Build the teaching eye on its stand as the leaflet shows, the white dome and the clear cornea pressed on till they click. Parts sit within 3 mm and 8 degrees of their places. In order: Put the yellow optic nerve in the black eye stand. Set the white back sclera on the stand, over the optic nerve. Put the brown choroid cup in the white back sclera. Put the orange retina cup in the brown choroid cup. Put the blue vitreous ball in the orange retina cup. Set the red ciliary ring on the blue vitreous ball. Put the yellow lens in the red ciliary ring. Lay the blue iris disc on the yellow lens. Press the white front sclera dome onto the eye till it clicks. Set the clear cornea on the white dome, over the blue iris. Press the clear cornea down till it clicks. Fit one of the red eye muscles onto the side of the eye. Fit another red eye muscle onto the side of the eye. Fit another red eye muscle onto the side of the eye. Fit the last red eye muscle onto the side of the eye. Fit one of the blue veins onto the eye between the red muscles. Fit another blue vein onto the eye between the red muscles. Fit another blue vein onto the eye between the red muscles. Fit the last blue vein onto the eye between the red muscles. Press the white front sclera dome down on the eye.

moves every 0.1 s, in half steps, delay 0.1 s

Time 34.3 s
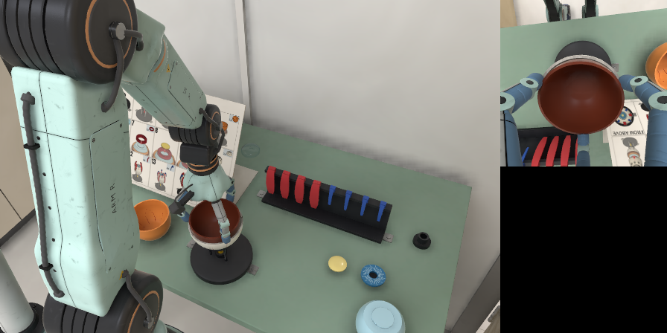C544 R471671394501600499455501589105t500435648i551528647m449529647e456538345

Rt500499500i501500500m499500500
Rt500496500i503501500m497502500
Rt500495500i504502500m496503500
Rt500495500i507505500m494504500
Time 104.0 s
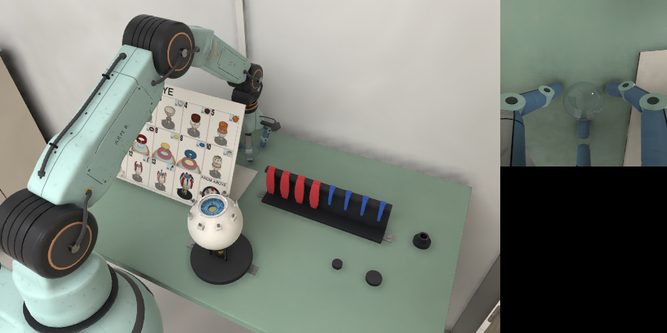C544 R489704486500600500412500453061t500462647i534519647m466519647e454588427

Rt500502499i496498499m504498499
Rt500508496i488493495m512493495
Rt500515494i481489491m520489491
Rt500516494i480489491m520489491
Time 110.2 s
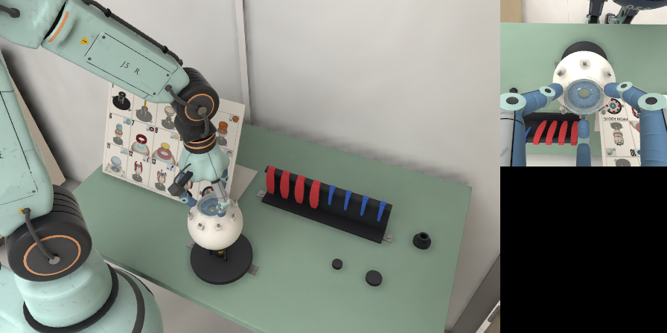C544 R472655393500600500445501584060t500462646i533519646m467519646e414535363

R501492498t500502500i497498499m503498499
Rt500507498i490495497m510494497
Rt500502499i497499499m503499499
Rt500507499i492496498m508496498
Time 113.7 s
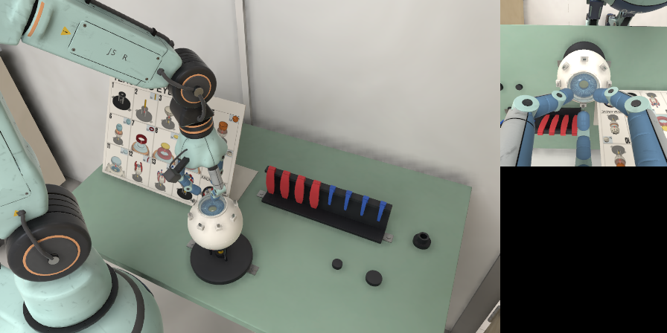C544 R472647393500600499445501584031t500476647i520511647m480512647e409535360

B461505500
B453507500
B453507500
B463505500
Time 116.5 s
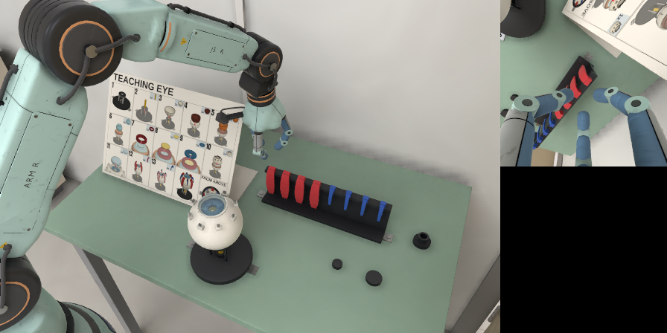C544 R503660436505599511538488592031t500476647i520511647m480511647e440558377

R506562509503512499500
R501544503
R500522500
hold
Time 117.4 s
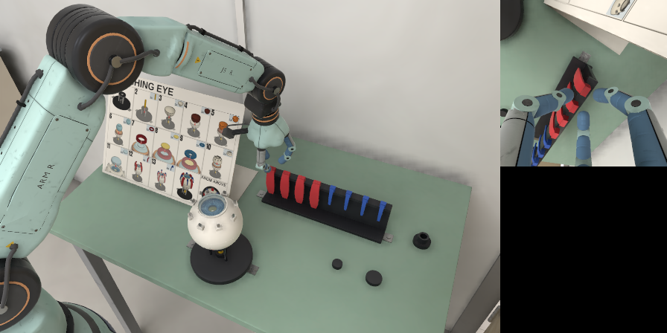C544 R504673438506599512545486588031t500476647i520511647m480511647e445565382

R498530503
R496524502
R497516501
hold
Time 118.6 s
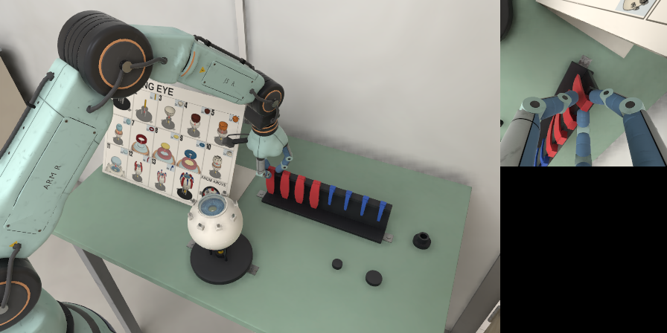C544 R504680439506599512547486587018t500484647i515508647m484509647e447568384

Rt500505500
Rt500505500i499500500
Rt500505500
Rt500502498i496498498m504498498
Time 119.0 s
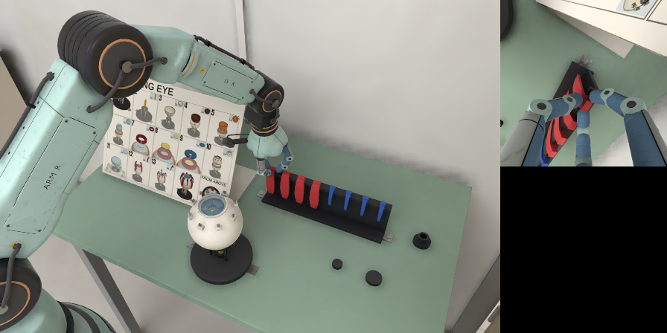C544 R503680439506599512547486587016t500490647i516509647m483509647e447568384

Rt500505497i491495496m509495496
Rt500507495i488493494m512493494
hold
R500500500i489496495m511496495
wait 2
R501494503493500503500
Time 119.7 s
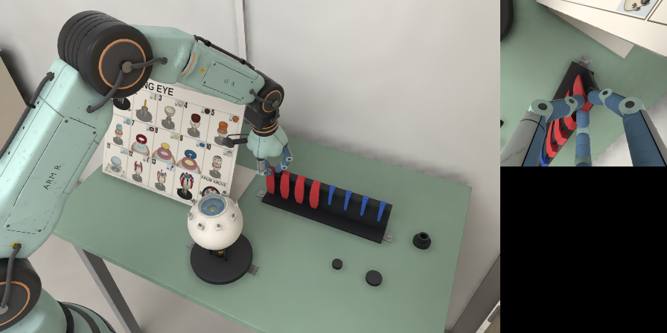C544 R503680439506599512547486587011t500493645i514507646m485508646e447568384

R501486503487500506500
R502474501486500508500t500504498i488496494m512496494
R501462498489500507500
R494460475492500505500
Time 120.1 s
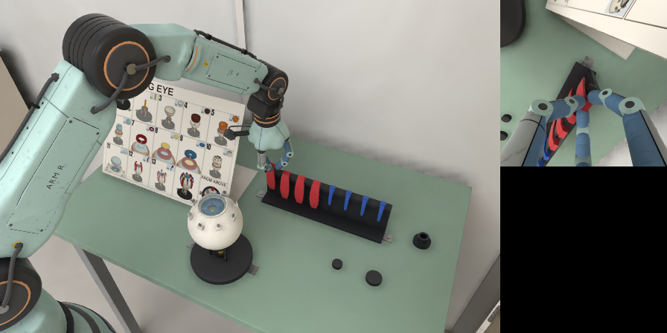C544 R503676439502600504547496588010t500493645i514507646m485507646e447569385

R487458449m512497495
R478444434i488497494
R470428431
R464420437t500503499
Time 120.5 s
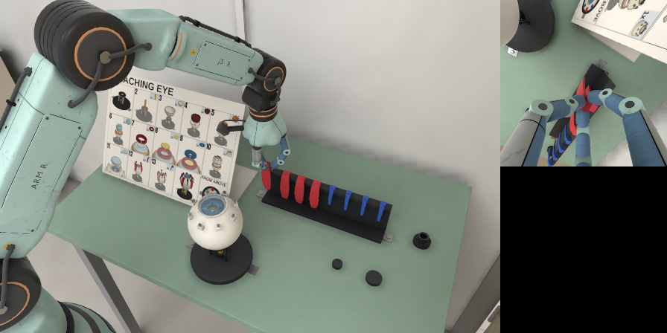C544 R500664427501600502547498588010t500493645i514507646m485508646e443561379

R461416442497500501500
R460414444496500502500m513497494
R460414444
R456418439
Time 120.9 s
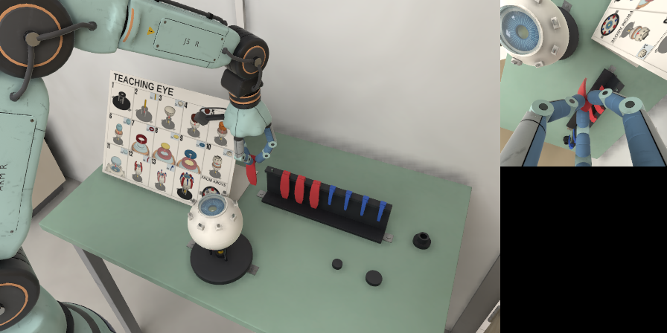C544 R491646414501600501547499588010t500493645i514507646m485508646e431548367

R453428435496498502500
R446444428i487498494
R440464419
R437486413496500502500t500502499
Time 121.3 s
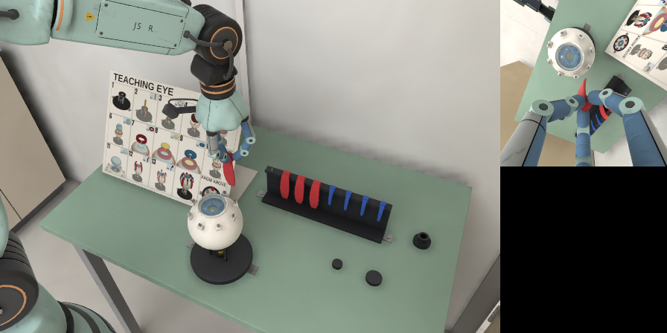C544 R480632399500600500546500589010t500493645i514507646m485508646e416539354

R436506414m512498495
R443534422
R449556430498500503500
R463572450
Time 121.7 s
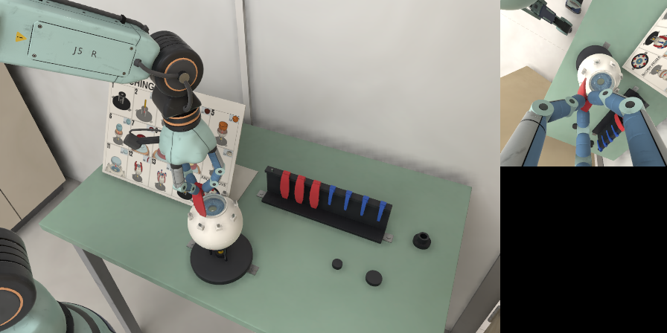C544 R467636381499600499546501589010t500493645i514507646m485508646e401535343

R478576472
R493568496m513498494
R507554516
R512538526
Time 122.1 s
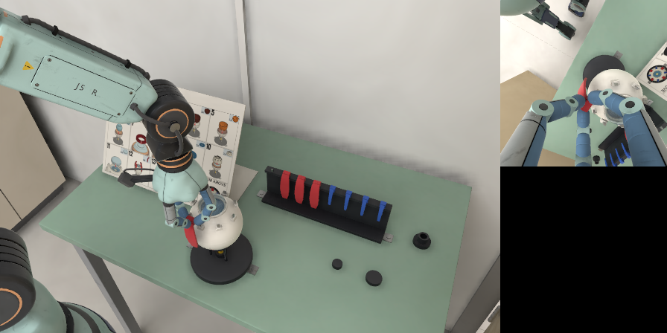C544 R463652376498600498546502589010t500493645i514507646m485508646e403535344

R511524524t500501499i487498494
R506512513
hold
hold
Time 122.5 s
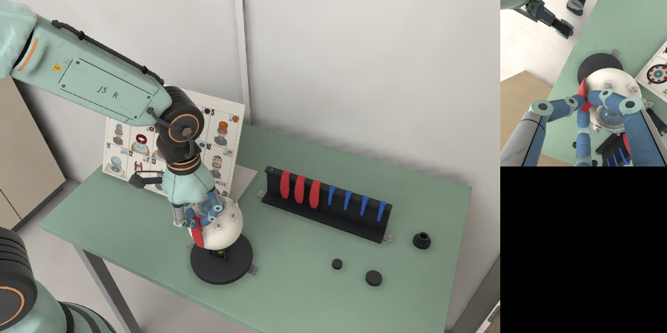C544 R465656380498600498546503589011t500493645i514507646m485508646e410537349

Rt500501500m513497494
hold
R502500501497500501500
R501500503494502501500
R501502506492504502500
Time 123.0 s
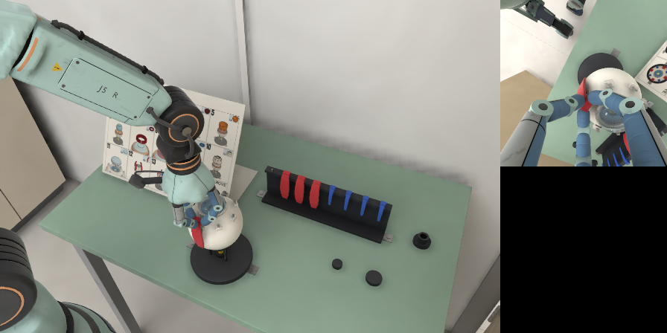C544 R465656380498600497546503589011t500493645i514507646m485508646e410537349

R500504507492504502500
R500504504494502501500
hold
R500504500
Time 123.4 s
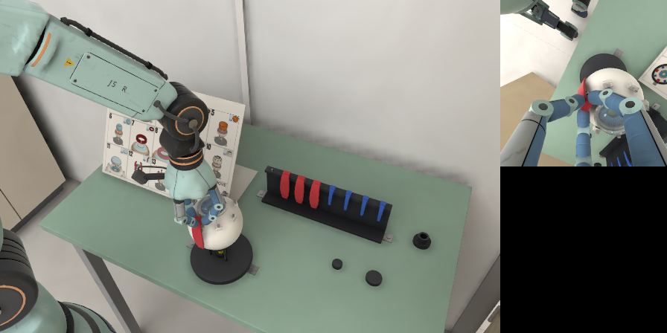C544 R465657381497600492548509587011t500493645i514507646m485508646e412538351

R500508500
R500508500
R500506500
R500500500m513498494
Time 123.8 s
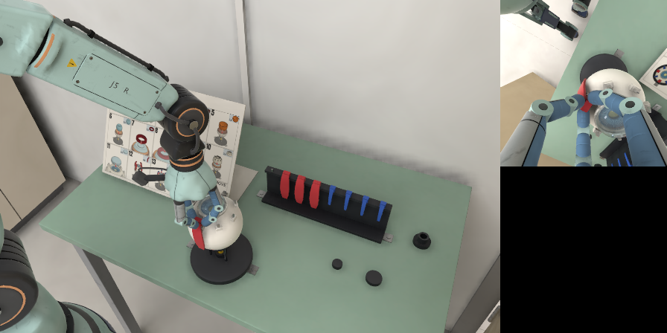C544 R465658381497600492548509587010t500493645i514507646m485508646e413538351

hold
hold
hold
hold
hold
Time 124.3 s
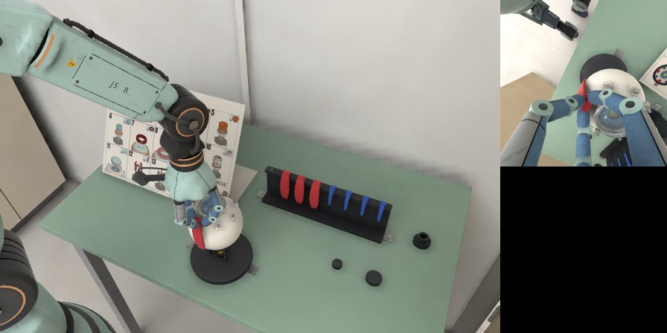C544 R465658381497600492548509587011t500493645i514507646m485508646e413538351

R502494501i486498494
R502490501
R500492500
hold
hold
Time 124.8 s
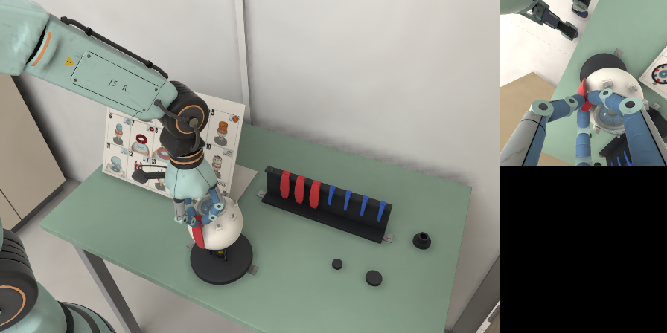C544 R465656382497600492548509587011t500493645i514507646m485508646e412537351

hold
R500502500502502501500
R498504499502504501500
R499506497
R500508500499502502500
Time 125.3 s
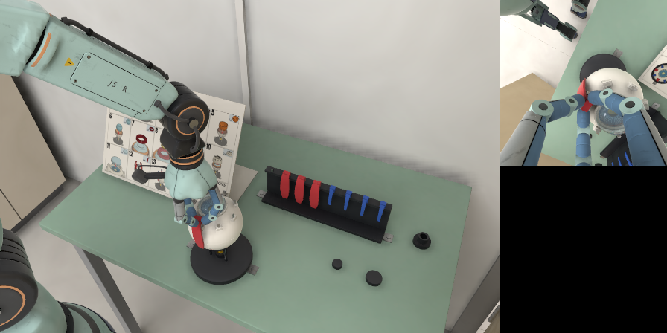C544 R465657381496600493549508587011t500493645i514507646m485508646e412538351

R500510500500502500500
R500508500
R500498500500500500500
Rm513498495
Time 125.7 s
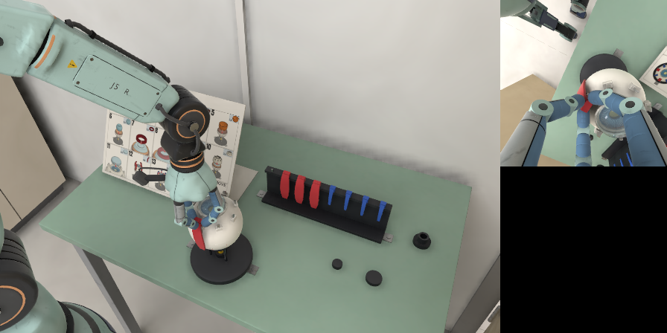C544 R465658381496600493550508586010t500493645i514507646m486508645e413538351

hold
Rt500501500
hold
hold
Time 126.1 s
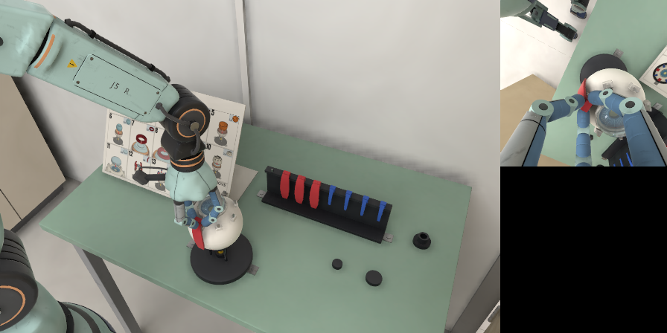C544 R465658381496600493550509586011t500493646i514507646m485508646e413538351

R500496500503500499500
R500490500
R500492500500500500500
hold
hold
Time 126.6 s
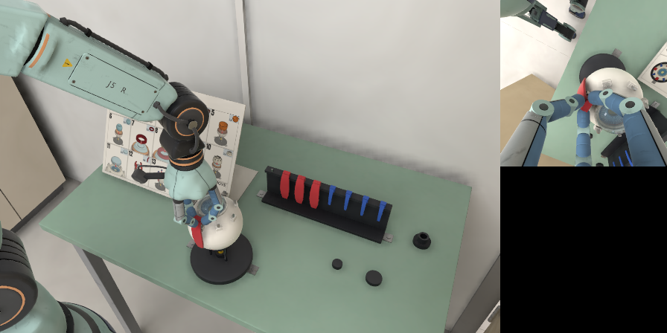C544 R465656381496600494550508586011t500493646i514507646m485508646e412537351

hold
R502502497498498499500
R502504497497494498500
R501504498
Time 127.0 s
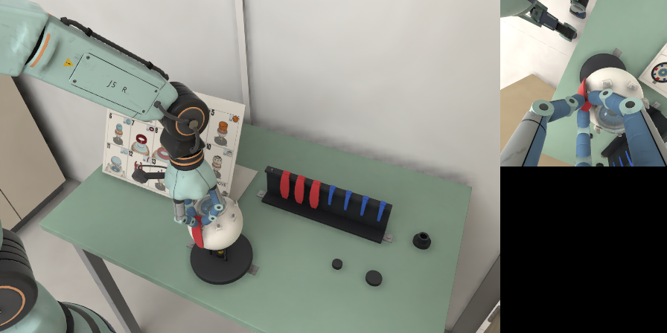C544 R466657381496600493550508586011t500493646i514507646m485508646e412537351

R501504498
R500506500
R500506500
R500506500
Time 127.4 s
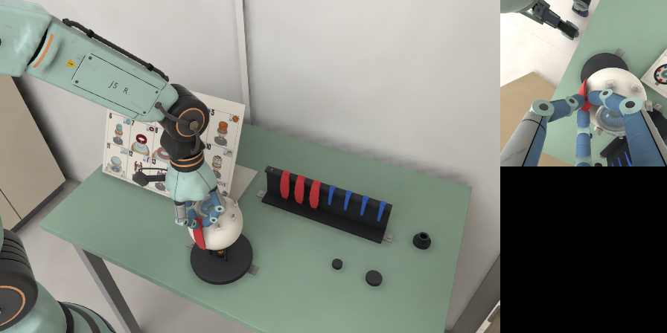C544 R466658381497600492548509587011t500493646i514507646m485508646e413538351

R500506500
R500508500503500499500
R501506498
hold
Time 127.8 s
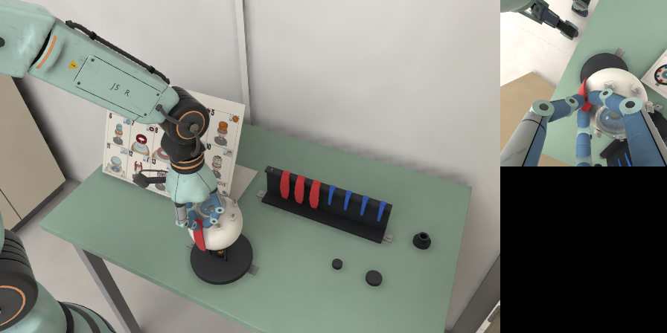C544 R466659381497600493548508587011t500493646i514507646m485509646e414538352

R500502500
hold
hold
Ri490498496m510498496
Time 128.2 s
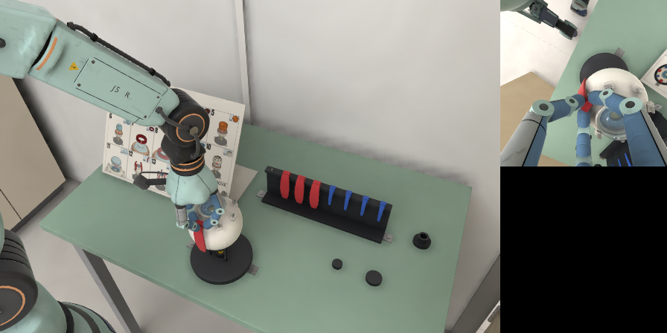C544 R466660381497600493548507587011t500493646i514507646m485509646e414538352

Ri496499499m504499499
Rt500499500i501501500m499501500
Rt500496500i502502500m497502500
Rt500494500i504503499m496503499
Rt500486501i508505500m492505500
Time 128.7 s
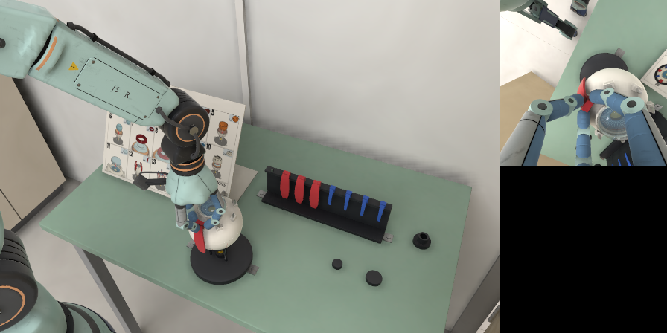C544 R466660381497600493548507587016t500491646i516509646m483510646e414538352

Ri506504500m494503500
Ri501501501m499500501
R500496500t500497500m503498500
R500482500
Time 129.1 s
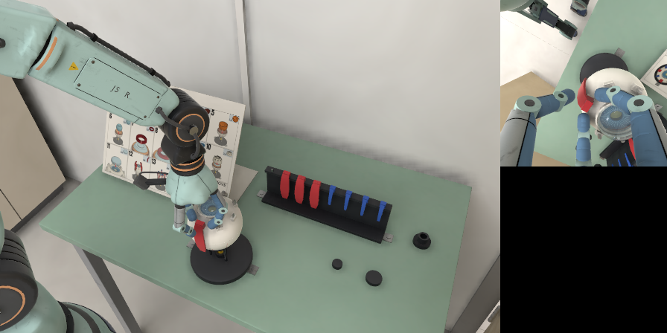C544 R466660381497600493548507587032t500478647i521512647m478513647e414538352

R500468500t500499500m501499500
R500456500501500498500
R506454506503500499500
R523468527503500499500
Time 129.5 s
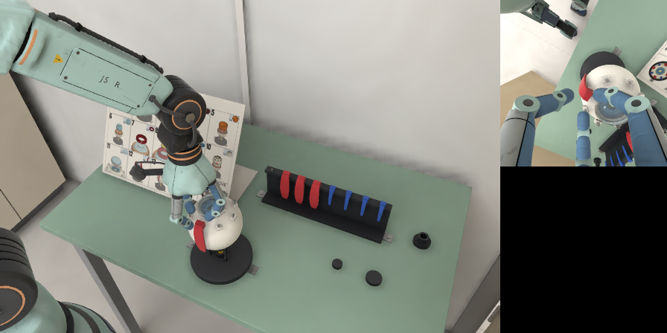C544 R466652381498600494548506587030t500477647i520511647m480511646e410537349

R545482549504500498500
R564494571507500497500
R576502586509500496500
R582514592510498495500
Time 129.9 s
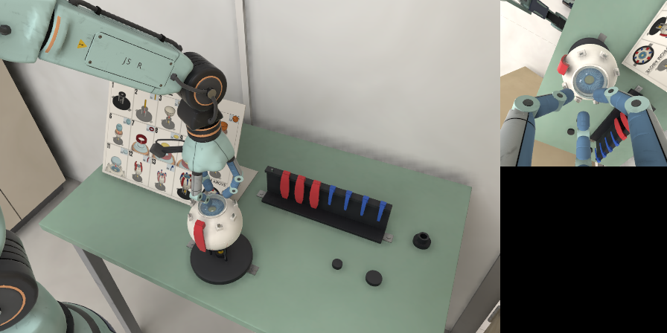C544 R477648393499600498548502588030t500477647i520511647m480511647e415538352

R580526591511498493500
R579540588511500493500
R577552584511500493500
R577560584511498493500
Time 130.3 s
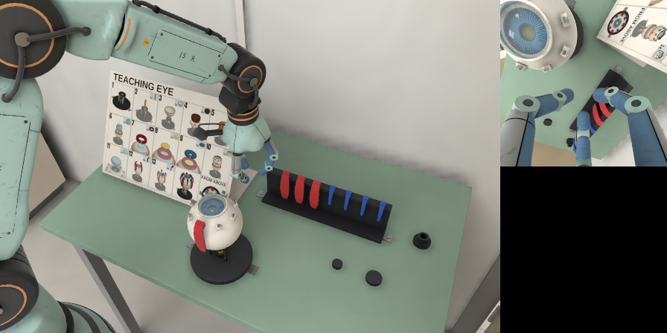C544 R494655413503600505548494588030t500477647i520511647m480511647e430547364

R574560582510498495500
R564554571509500496500
R551546558508500495500
R531536536
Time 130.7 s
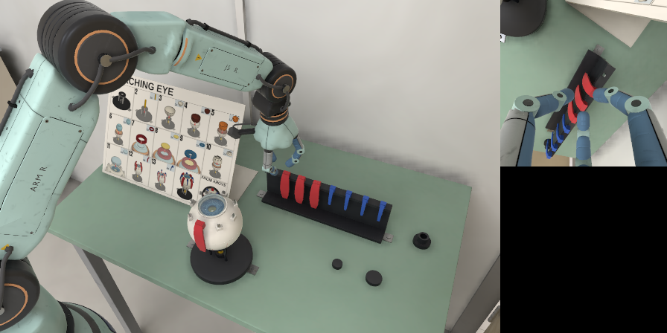C544 R509667430505599511547488587030t500477647i520511647m480511647e445560376

R515528517
R506516506
hold
hold
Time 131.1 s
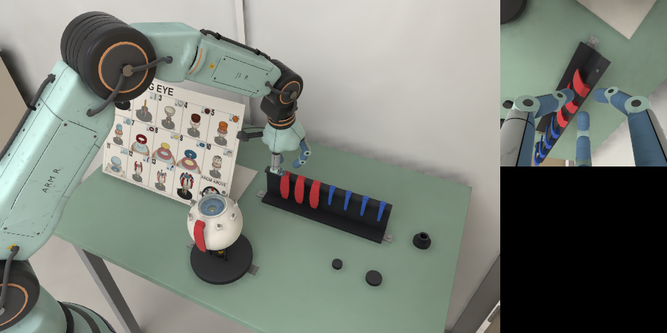C544 R513672434507599512547486587030t500477647i520511647m480511647e449566380

hold
R499512502
R499526502
R502532501
R500530500
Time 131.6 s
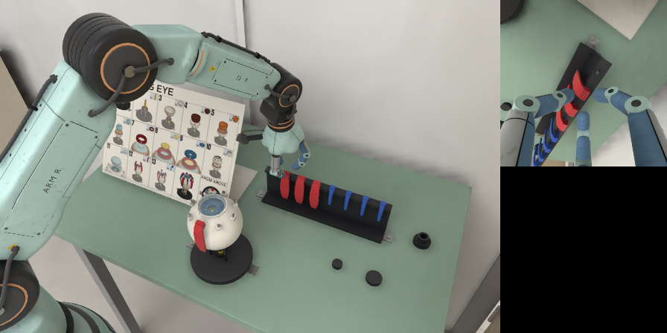C544 R512675434507599512547486587030t500477647i520511647m480511647e450568381

R500524500
R500514500
R500506500
hold
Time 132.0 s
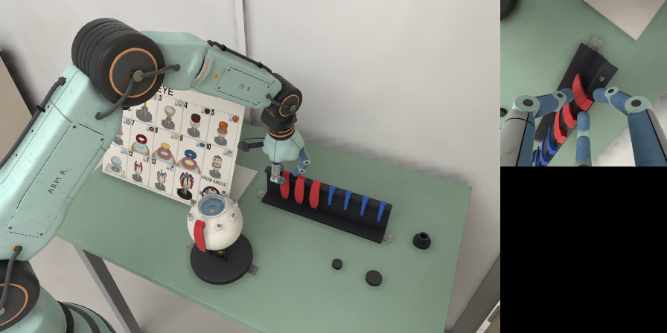C544 R513680434507599512547486587030t500477647i520511647m480511647e451570382

Rt500505500i495497500m504498500
hold
Rt500505500i495497500m504498500
Rt500505500i495497500m504498500
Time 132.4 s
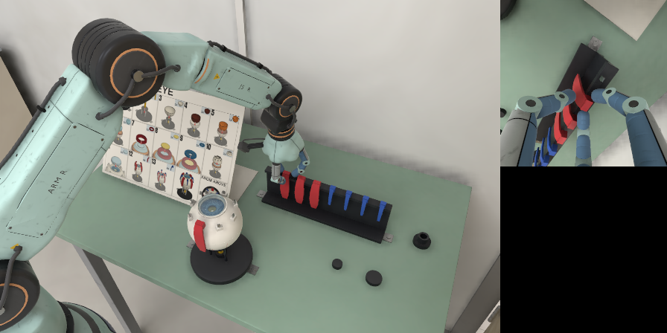C544 R513680434507599512547486587024t500481647i517510647m482510647e451570382

Rt500505500i499499499m504498500
Rt500505500i499500499m501500500
Rt500505500
Rt500505500m500500499
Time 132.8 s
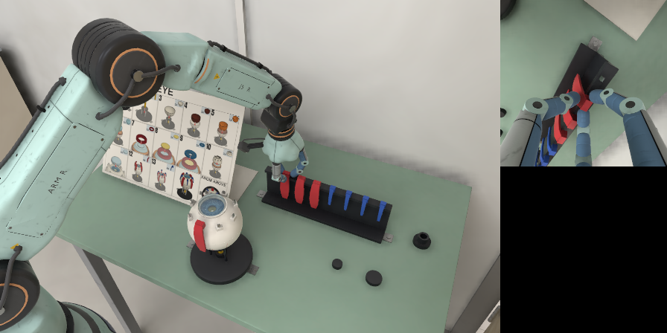C544 R513680434507599512547486587017t500487647i516509647m484509647e451570382

Rt500505500
R500502500t500501499i497499499m503498499
Rt500503498i493496497m508496497
Rt500506496i489493494m512494495
R500500500t500508495i488493493m512494494
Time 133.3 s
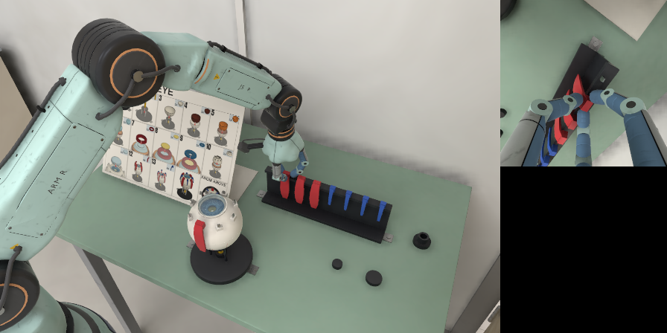C544 R513680434507599512547486587014t500490646i515509647m484509647e451570382

Rt500507496
Rt500505498i490496496m510496496
hold
Rt500504498
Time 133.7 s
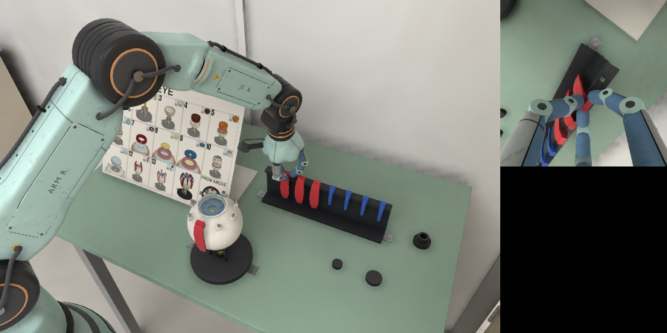C544 R513680434507599512547486587011t500492645i515507646m485508646e451570382

R500500500499500502500i489497495m510496495
R501494503494500506500
R501486503489500507500
R502474501487500506500m511497495
R499462497487500506500
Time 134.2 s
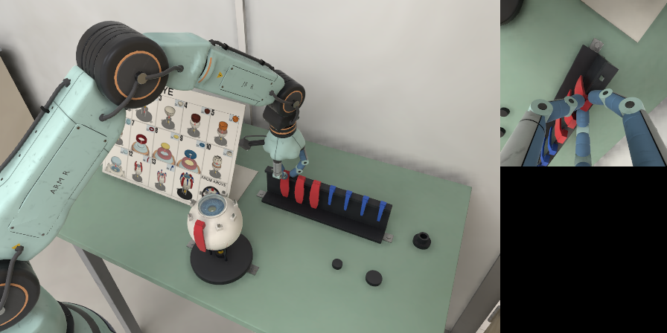C544 R512679434504600508547492588011t500492645i514507646m485507646e452572383

R487458475492506505500
R471454453498514503500t500503499m511498495
R449440446499532502500
R432428450499548502500i488497495m512497495
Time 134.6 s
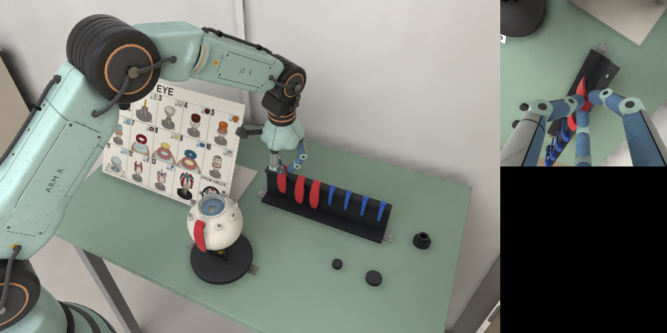C544 R509670429500600502551498586011t500493645i514507646m485507646e449566380

R421422460501560503500t500504498i487496494m513497494
R420420466501568503500
R419420468498574503500
R416422468500578504500
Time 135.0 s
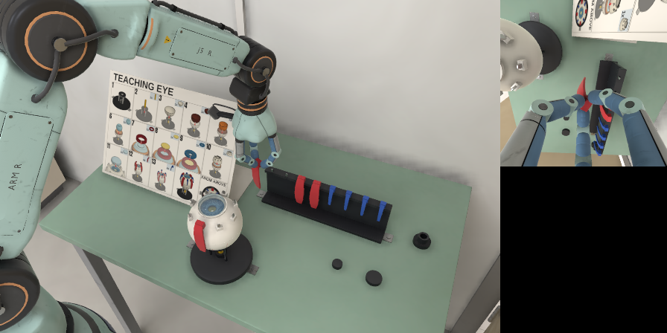C544 R493653419500600502583498556011t500493645i514507646m485508646e434550369

R410430467500578504500i487497494
R405446464498576506500t500503498
R401478461497572505500
R401510461498566503500
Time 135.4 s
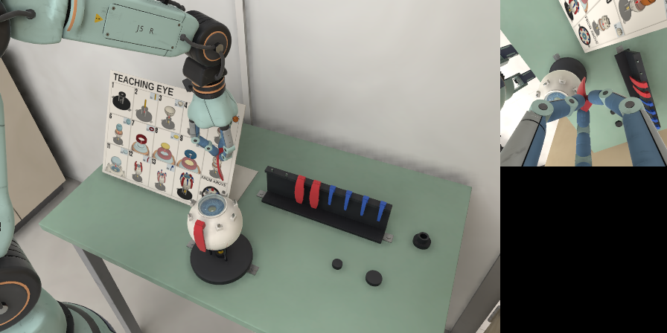C544 R471638410499600502600501495011t500493645i514507646m485508646e413538354

R419540468500554504500t500503499
R440562472500542504500i486497494
R474566477498526503500
R504556479499514502500t500502499
